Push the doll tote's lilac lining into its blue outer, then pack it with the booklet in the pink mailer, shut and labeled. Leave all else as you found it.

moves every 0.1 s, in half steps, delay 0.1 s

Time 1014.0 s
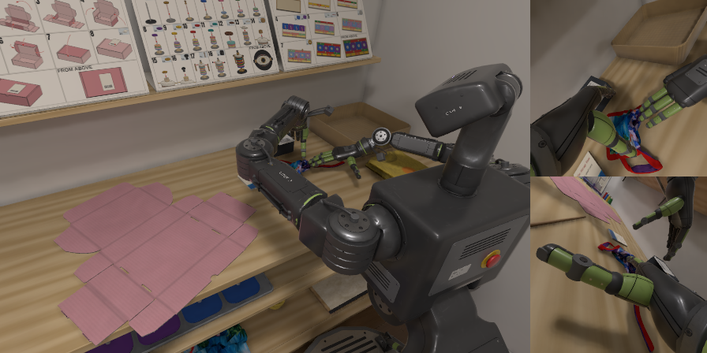C535 R569678513473596503404473500096t623507535i526641600m504649606r484637605l476537555e669635474 L537653515513599496498496400096t515510624i522383619m504377622r484366608l464380589e496609424

R523446481496518493500
R530446477495524488500
R533446474494526487500
R532452476495524488500
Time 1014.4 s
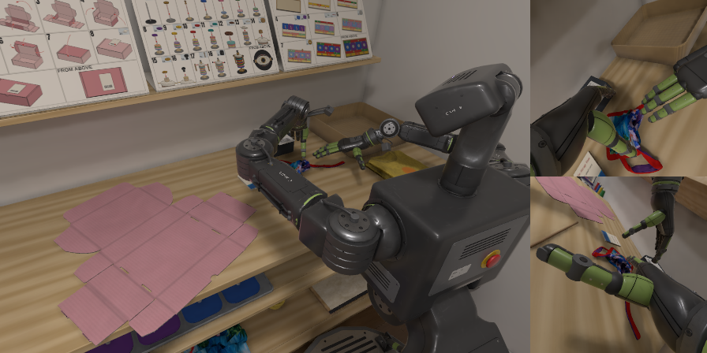C535 R574668510479598504403479513096t623507535i526641600m504649606r484637605l476537555e675629473 L537653515513599496498496400096t515510624i522383619m504377622r484366608l464380589e496609424

R526462481495518491500
R515476487498512494500
R506486492499506496500
R500494494499502498500
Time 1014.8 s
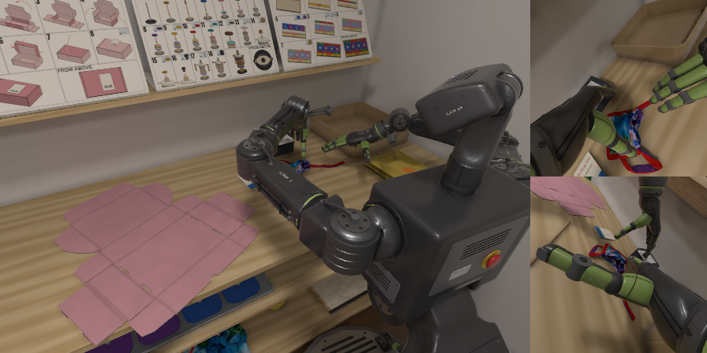C535 R580660506486599504405486528096t623507535i526641600m504649606r484637605l476537555e680623471 L537653515513599496498496400096t515510624i522383619m504377622r484366608l464380589e496609424

hold
hold
hold
Rt497494515i498495505m500492506r500498502
Rt481483545i494485513m499457520r500479512
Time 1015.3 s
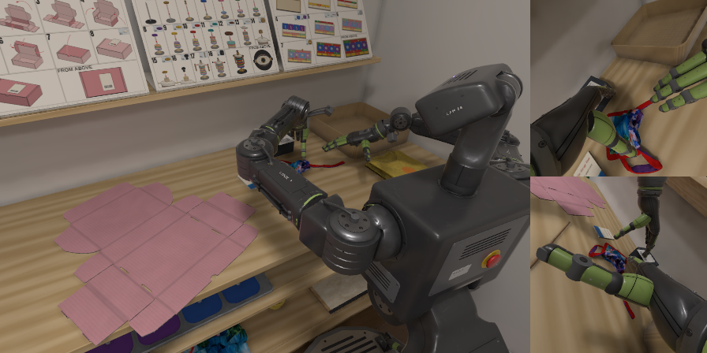C535 R580660506487599504405486528096t623507536i526640601m504649606r484637605l476537555e680623471 L537653515513599496498496400096t515510624i522383619m504377622r484366608l464380589e496609424

Rt455478565i491474519m500412503r503429509l501501502
Rt427483563i492474516m502410465r506409473l502501503
Rt414498542i495480510m503444453r506434449l502501504
Rm502484470r503476456l501501503
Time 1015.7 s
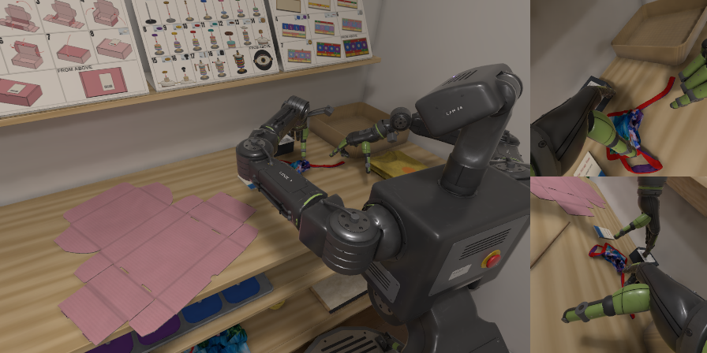C535 R580660506487599504405486528084t563482612i516612621m505550596r488549598l478538557e680623471 L537653515513599496498496400096t515510624i522383619m504377622r484366608l464380589e496609424

Rt468505506m501497491l501501502
Rm500499494r500500494
Rm500500495r500500498
Rt499500500
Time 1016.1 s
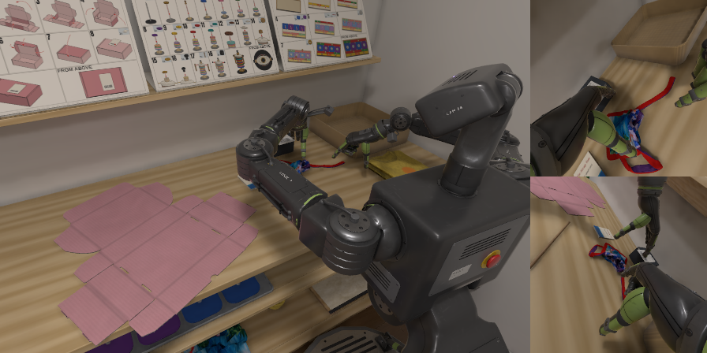C535 R580660506487599504405486528072t516488623i515606623m506543576r490540567l479539559e680623471 L537653515513599496498496400096t515510624i522383619m504377622r484366608l464380589e496609424

R499498496500502500500t499516501i500483500
R499498493500506500500i500481498
R500498487499510498500i500484493e503488500
R497498481497516497500t500508495i501487484e501486502
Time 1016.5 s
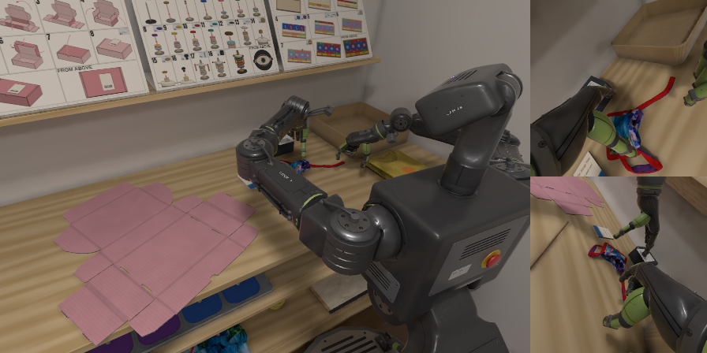C535 R581660505488599504406487533047t515503624i515586621m506544574r490540566l479539560e680622471 L537653515513599496498496400096t515510624i522383619m504377622r484366608l464380589e496610424

R498498479497520497500t501511487i501489487e498496501
R498498476497522497500t501510484i501490492
R498498476496524495500t501508487i501491498
R498500476496524495500t501511494i501492500
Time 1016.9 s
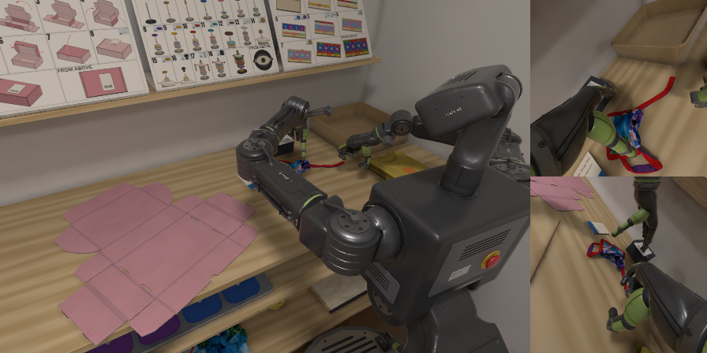C535 R580660501490599503412490546029t516515610i516573608m506544574r490540566l479539560e681621471 L537653515513599496498496400096t515510624i522383619m504377622r484366608l464380589e496610424

R497500474499524496500t501510498
R497500474499524496500t501508500i500499500
R498498476496522495500t500503498i501494497m500500499r500500498l500500499
R498498476496522495500t500498500i501497500m499500500r500500499l501500500
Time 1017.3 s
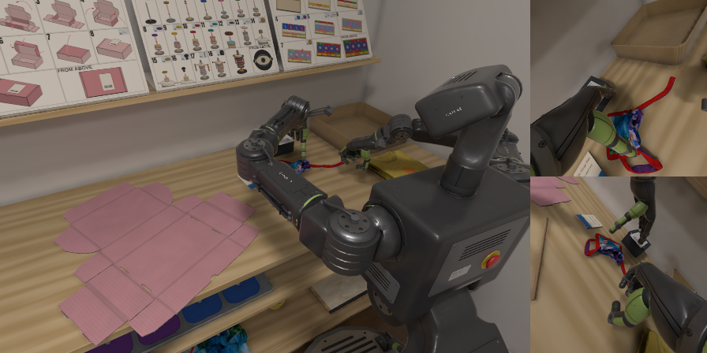C535 R580661496494600503422493562015t517526607i517567608m506544574r490540566l479539559e679621472 L537653515513599496498496400096t515510624i522383619m504377622r484366608l464380589e496610424

R498500476496524495500t500501500m500500501
R497500474496524495500t501503500m500500501r500500501l500500501
R497500474497522497500t500504500
R498500476499524496500t500507497i501492496m500500498r500500499l500501499
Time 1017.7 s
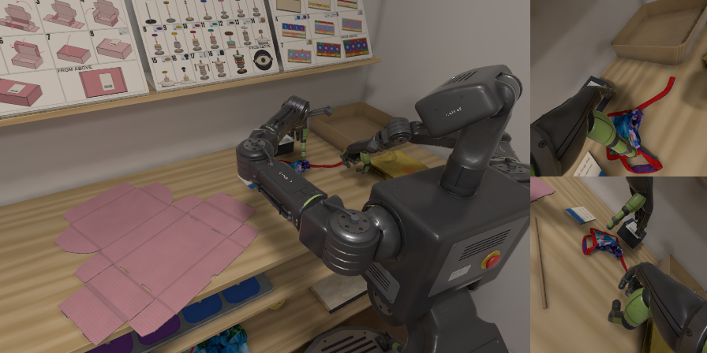C535 R580661491497600501434497575011t518528606i518565608m506543575r490540566l479539560e675621474 L537653515513599496498496400096t515510624i522383619m504377622r484366608l464380589e496610424

R494502474496524495500t500501500i499500500m500500499r500501500l501500500
R487504472497524497500m500500501
R480506470499524498500m500500501r500500501l500500501
R476510468499524498500
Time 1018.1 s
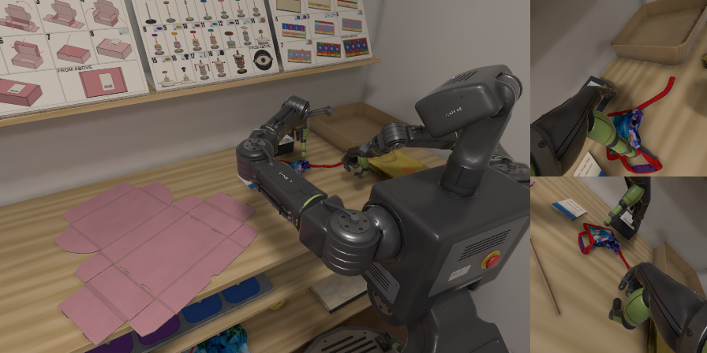C535 R578662485499600500449500586009t518530606i518564608m506543574r490541566l479539560e668622477 L537653515513599496498496400096t515510624i522383619m504377622r484366608l464380589e496610424

R472510466499524498500e435504516
R472510466500522500500
R472510466502522499500
R470512465500524500500
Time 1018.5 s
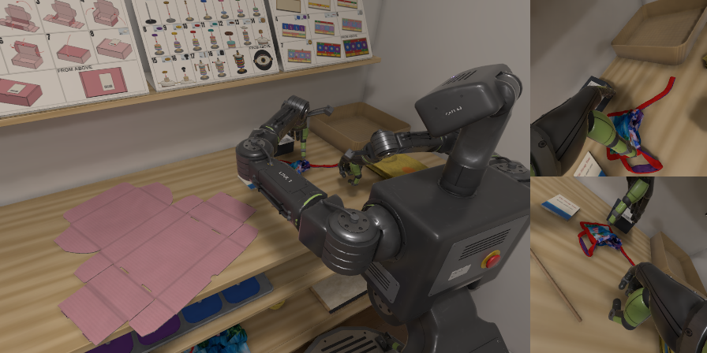C535 R572665478499600499465500594010t518529606i517565608m506543574r490540567l479539560e655624480 L537653515513599496498496400096t515510624i522383619m504377622r484366608l464380589e496609424

R469510466500524500500e429506505
R472510466499524498500e430490504
R472510466499524498500e430484501
R472512466500524500500e433484499
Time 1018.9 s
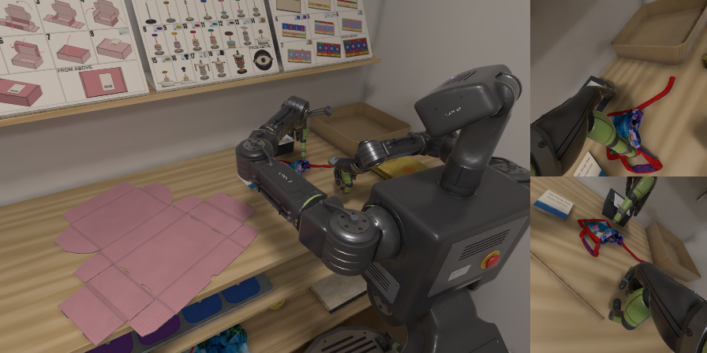C535 R565668470500600499485501599010t518529606i517565608m506543574r490540567l479539560e636624481 L537653515513599496498496400096t515510624i522383619m504377622r484366608l464380589e496609424

R474512469500522500500e439482496
R478512474500518500500e448484494
R483514480500514500500e463482497
R493518488500508500500e479492497
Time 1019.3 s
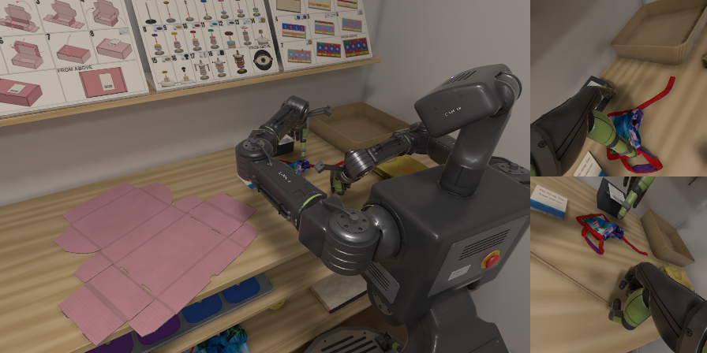C535 R560671465499600500500500600010t518529606i517565608m506543574r490540567l479539560e625620480 L537653515513599496498496400096t515510624i522383619m504377622r484366608l464380589e496610424

R498520494e490496498
R500520497e497494500
R502516499e497490500
R502510499e497490500
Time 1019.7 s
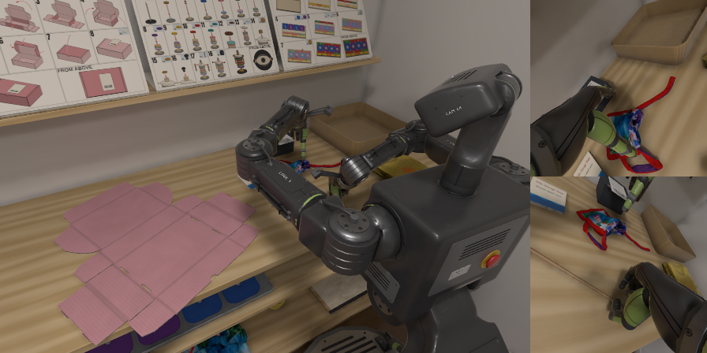C535 R560675464500600500501500600010t518529606i517565608m506543574r490540567l479539560e623619480 L537653515513599496498496400096t515510624i522383619m504377622r484366608l464380589e496609424

R500504497e497492500
hold
hold
hold
R500502497e497492500
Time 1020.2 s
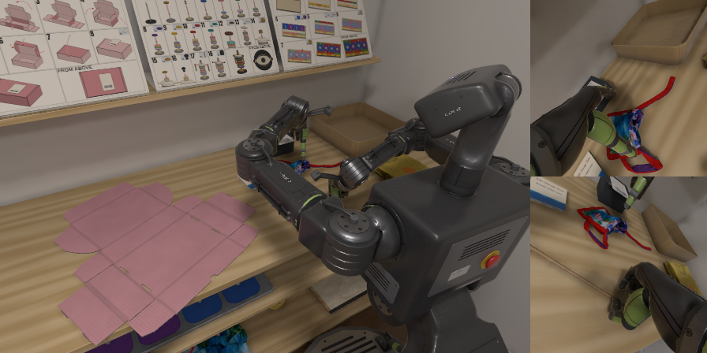C535 R560676464500600500501500600010t518529606i517565608m506543574r490540567l479539560e623618480 L537653515513599496498496400096t515510624i522383619m504377622r484366608l464380589e496610424

R500508497e493488498
R500512494e494490500
R500516494e493498498
R502518496e497502500
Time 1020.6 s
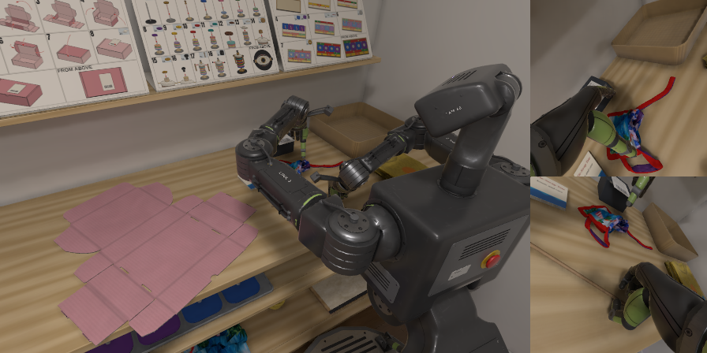C535 R559679463499600500501500600010t518529606i517565608m506543574r490540567l479539560e621616480 L537653515513599496498497400096t515510624i522383619m504377622r484366608l464380589e496610424

R502514499
R502510499
R500506497
hold
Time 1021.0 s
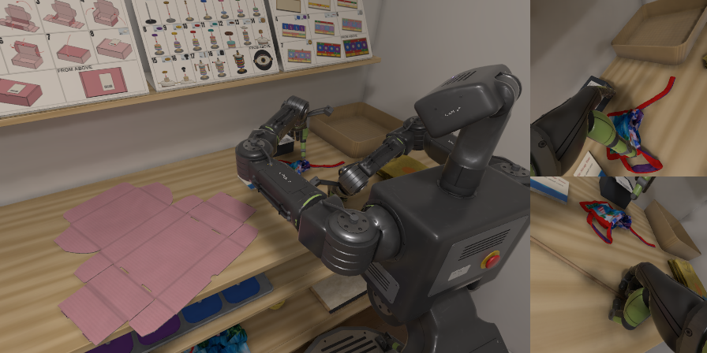C535 R560682463500600500501500600010t518529606i517565608m506543574r490540567l479539560e621617480 L537653515513599496498496400096t515510624i522383619m504377622r484366608l464380589e496610424

R500500500
hold
hold
Rt500505500i501495500
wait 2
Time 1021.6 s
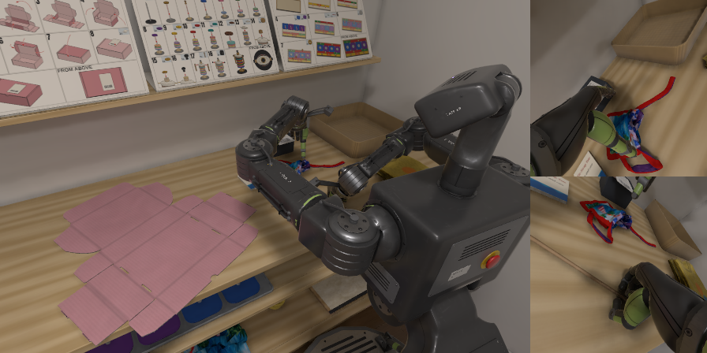C535 R560682463499600500501500600006t518531606i518562608m506543574r490540567l479539560e621617480 L537653515513599496498496400096t515510624i522383619m504377622r484366608l464380589e496610424

Rt500502500i500495500
hold
Rt500502500i500496500
Rt500503500i501495500
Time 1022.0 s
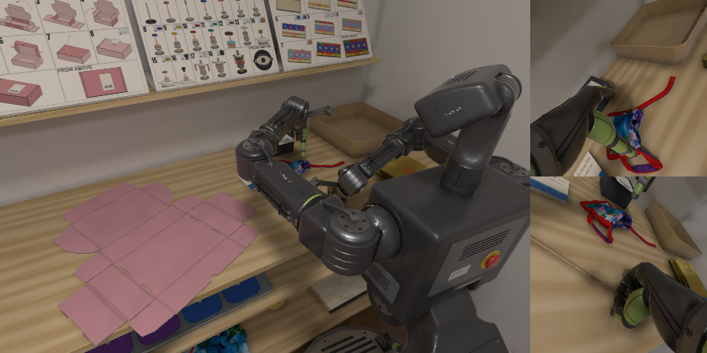C535 R559682463499600500501500600000t518535606i519557608m506543574r490540567l479539560e621617480 L537653515513599496498496400096t515510624i522383619m504377622r484366608l464380589e496610424

hold
Rt500503500i500496500
Rt500500499i500499499r500500499
Rt500503498i500497498m500500498r500500498l500500498
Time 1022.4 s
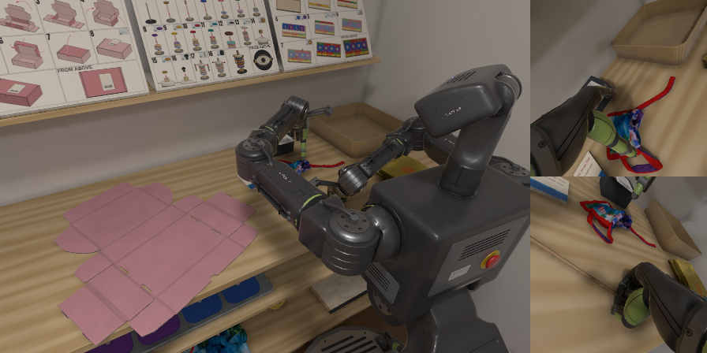C535 R559682463499600500501500600000t517537607i519553608m506543574r490540567l479539560e621617480 L537653515513599496498496400096t515510624i522383619m504377622r484366608l464380589e496610424

Rt501503497m500500497r500500497l501500497
Rt501505498i501495498m500500497r500500497
Rt501505498m500500497r500500497l501500497
Rt500506498i501494497m500500497r500500497
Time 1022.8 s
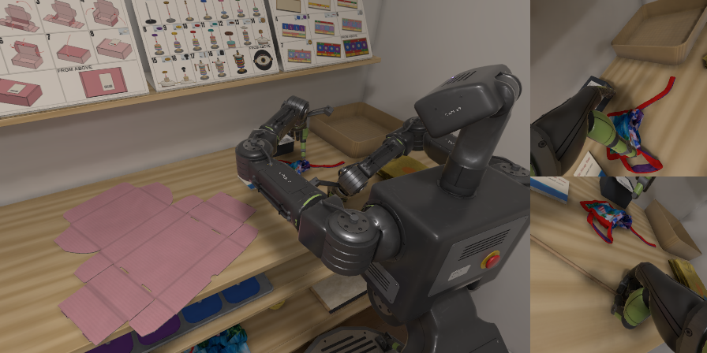C535 R560682463499600500501500600000t518537606i519553607m506543571r490540563l479539557e621617480 L537653515513599496498496400096t515510624i522383619m504377622r484366608l464380589e496610424

Rt500507497i501493496m500500497r500500497l500500498
Ri502492496m500500497r500500497l500500498
Rm500500497l500501498
Rm500500497r500501497l500501498
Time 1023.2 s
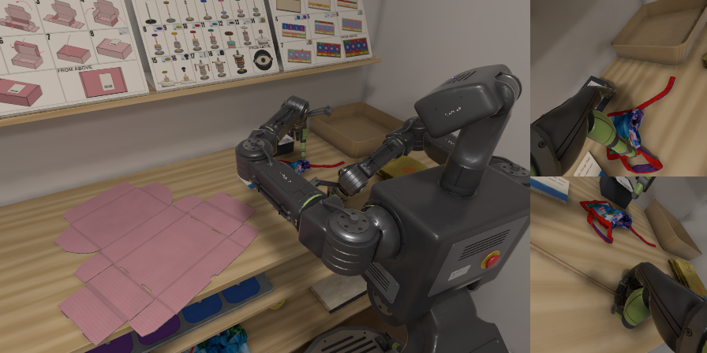C535 R560682463499600500501500600000t518537606i521553608m506543567r490540560l479539554e621617480 L537653515513599496498496400096t515510624i522383619m504377622r484366608l464380589e496610424

hold
Rt501508496m500501498l500501498
Rt502508496m500501498r499501499
hold
hold
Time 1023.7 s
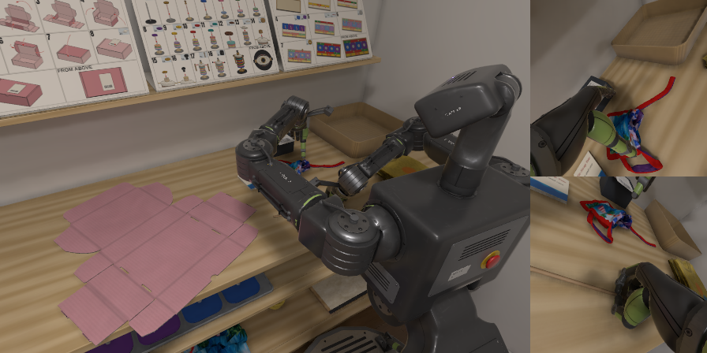C535 R560682463500600500501500600000t517537606i523552608m506544563r490541557l478541551e621617480 L537653515513599496498496400096t515510624i522383619m504377622r484366608l464380589e496610424

R502496499t503512493i499490493r500502499
R500494497t503514492i499489492l500501500
R502490499t503514492i500487491m500501500e496488498
R502486499e497478500
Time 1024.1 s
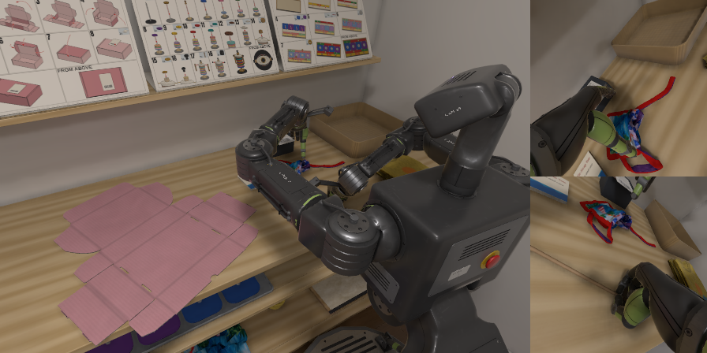C535 R560681463499600500501500600000t517538606i519552608m506545563r490543556l478542551e621616480 L537653515513599496498496400096t515510624i522383619m504377622r484366608l464380589e496610424

R502484499e498474501
R500480497e496474498
R500478497e500478500
R502476499
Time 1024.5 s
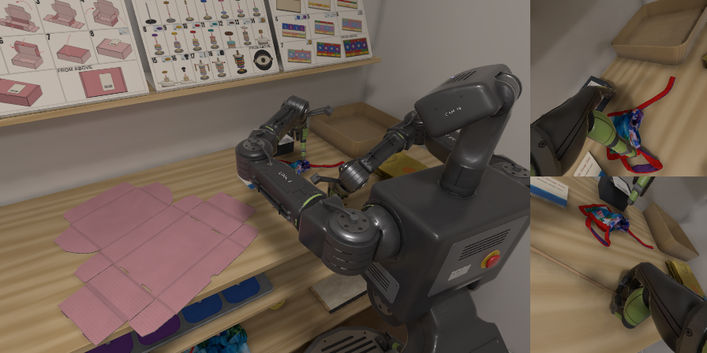C535 R560677463499600500501500600000t518538606i520552608m506545563r490543556l478542551e621610480 L537653515513599496498496400096t515510624i522383619m504377622r484366608l464380589e496610424

R502482499
R500486500
hold
hold
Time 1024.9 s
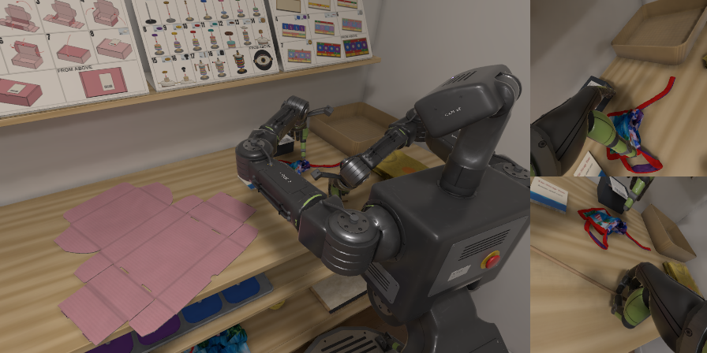C535 R560675463499600500501500600000t518538606i520552608m506545563r490543556l478542551e621609480 L537653515513599496498496400096t515510624i522383619m504377622r484366608l464380589e496610424

hold
hold
hold
R503498497
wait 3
R507496505503502500500e503490500
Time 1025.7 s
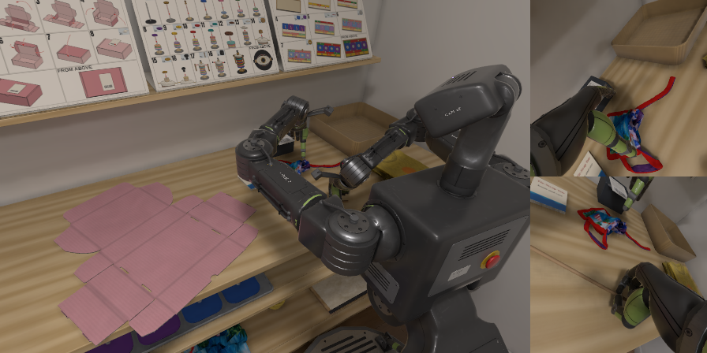C535 R560675463499600500501500600000t518538606i520552608m506545563r490543556l478542551e621609480 L537653515513599496498496400096t515510624i522383619m504377622r484366608l464380589e496610424

R516490513507504499500e504476499
R528484521513508500500e510464499
R537482529516510500500e520468502
R545482535516508500500e536486506
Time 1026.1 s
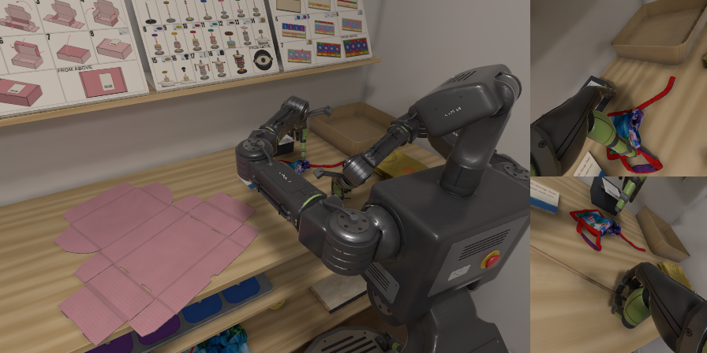C535 R563673466500600505504495600000t518538606i520552608m506545563r490543556l478542551e622604480 L537653515513599496498496400096t515510624i522383619m504377622r484366608l464380589e496610424

R551484536516508500500e547502510
R554490536513508500500e548500507
R554494536510506499500
R552494534510506499500
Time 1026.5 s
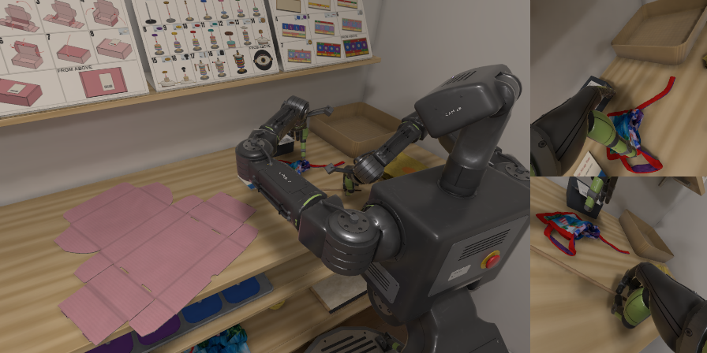C535 R575670476500599517511483598000t518538606i520552608m506545563r490543556l478542551e635602481 L537653515513599496498496400096t515510624i522383619m504377622r484366608l464380589e496609424

R554494533509506498500
R549494537509506498500 L502502496500502500500
R541494539506504498500e550490497 L502506496500504497500
R532494541505502496500e540486495 L502514493500506497500
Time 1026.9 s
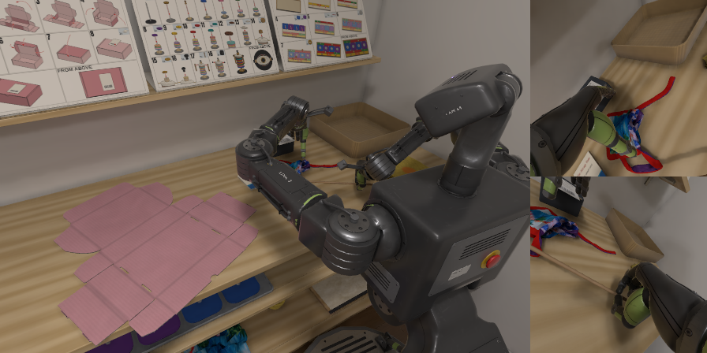C535 R586669485502597523514477596000t518538606i520552608m506545563r490543556l478542551e646601481 L537653515514599496497496400096t515510624i522383619m504377622r484366608l464380589e496610424

R525492545505502496500 L504522492500510497500
R519492547502502496500 L505528491499514496500
R517494548502502496500 L504532489499514496500
R517494548503502495500 L504532489499512496500
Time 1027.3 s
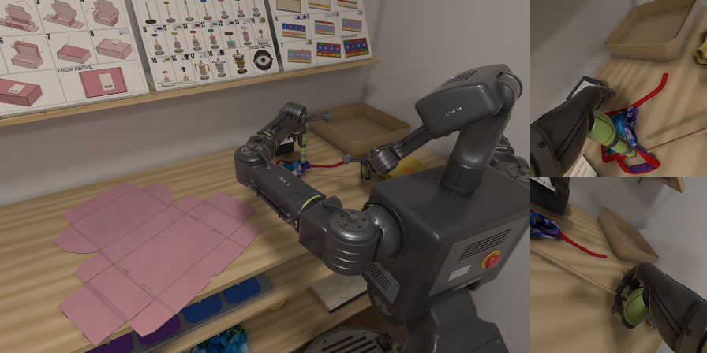C535 R591668494505597524515475596000t518538606i520552608m506545563r490543556l478542551e652599480 L538658514516599495490496401096t515510624i522383619m504377622r484366608l464380589e495614423

R517492546 L507532489499512496500
R515492542503500497500 L505530491499514496500
R514492538503500497500e515494496 L505526491500512497500
R509494526e507492496 L504520492500510497500
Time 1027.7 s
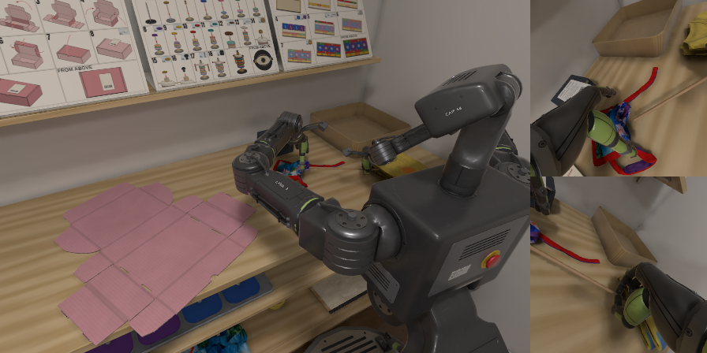C535 R595667505508596526515473595000t518538606i520552608m506545563r490543556l478542551e658598479 L540666512518598492479496402096t515510624i522383619m504377622r484366608l464380589e494620422

R506496513500500497500 L502512493
L499506496499502498500
R500496500 L500500497
hold
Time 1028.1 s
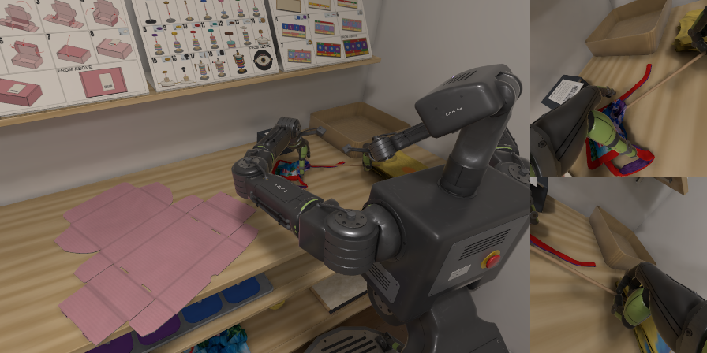C535 R597667509510596526514473595000t518538606i520552608m506545563r490543556l478542551e659597479 L540669511519598491475496403096t515510624i522383619m504377622r484366608l464380589e494622422

hold
R500498497t504514493i503486490
hold
hold
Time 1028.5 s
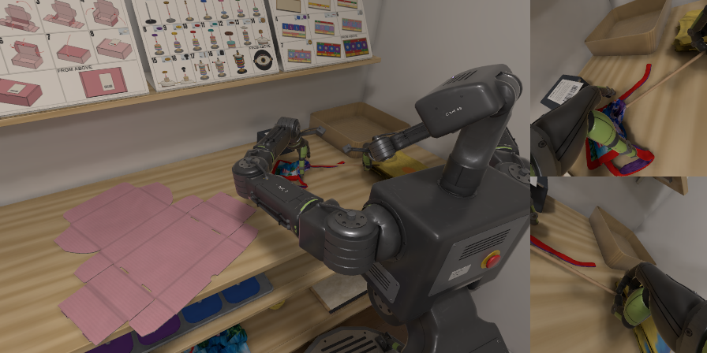C535 R597667509510596526514473595000t518538606i519552608m506545563r490543556l478542551e659597479 L540669511519598491475496403096t515510624i522383619m504377622r484366608l464380589e494622422

R497498497
hold
hold
hold
